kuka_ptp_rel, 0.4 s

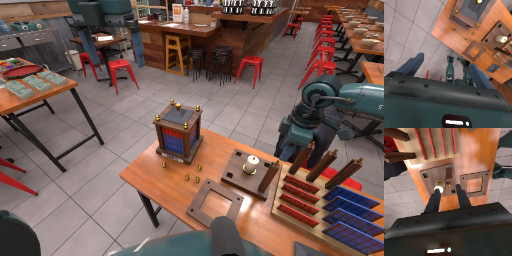R joints 100 46 -106 100 -85 80 -19, 473 -215 262, 0 0 -100, -95 32 0, 38. L joints 138 40 -121 82 124 -99 34, 476 263 510, 0 0 -100, 0 -100 0, 110. Torso joints 468. Base. Camera 112 14 644, 74 13 -66, 17 -99 0

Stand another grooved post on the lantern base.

R: PTP_REL {A1 0.32, A2 1.49, A3 1.36, A4 -11.60, A5 1.72, A6 3.28, A7 -11.49}
R: GRIP(41.6)
L: PTP_REL {A1 0.01, A2 0.05, A3 -0.01, A4 0.05, A5 -0.01, A6 0.02, A7 0.00}
